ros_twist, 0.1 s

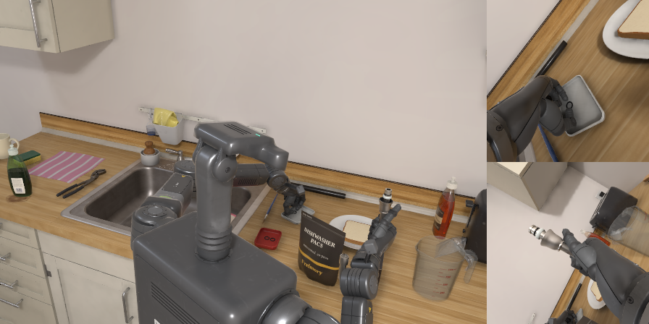R 518 -41 243, 54 80 26, 82 -57 6, 0, tips 64 96 78, 23 43 57, 5 43 52, -12 41 46, -28 38 49. L 670 315 1, 2 0 -100, -100 1 -2, 8, tips 17 -30 106, 18 -63 108, 6 -43 74, -10 -40 66, -22 -39 60. Base. Camera -418 -475 865, 64 62 -45, 70 -71 2

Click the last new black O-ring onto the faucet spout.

right_twist: {linear: {x: 0.000, y: 0.000, z: 0.000}, angular: {x: 0.00, y: 0.00, z: 0.00}}
right_gripper: {position: 0.000}
right_thumb: {thumb_x: 0.000, thumb_y: 0.000, thumb_z: 0.000}
right_index: {index_x: 0.000, index_y: 0.000, index_z: 0.000}
right_middle: {middle_x: 0.000, middle_y: 0.000, middle_z: 0.000}
right_ring: {ring_x: 0.000, ring_y: 0.000, ring_z: 0.000}
right_little: {little_x: 0.000, little_y: 0.000, little_z: 0.000}
left_twist: {linear: {x: -0.002, y: -0.014, z: -0.004}, angular: {x: 0.00, y: 0.00, z: 0.00}}
left_gripper: {position: 0.007}
left_thumb: {thumb_x: 0.000, thumb_y: 0.000, thumb_z: 0.000}
left_index: {index_x: 0.000, index_y: 0.000, index_z: 0.000}
left_middle: {middle_x: 0.000, middle_y: 0.000, middle_z: 0.000}
left_ring: {ring_x: 0.000, ring_y: 0.000, ring_z: 0.000}
left_little: {little_x: 0.000, little_y: 0.000, little_z: 0.000}
cmd_vel: {linear: {x: 0.000, y: 0.000}, angular: {z: 0.00}}
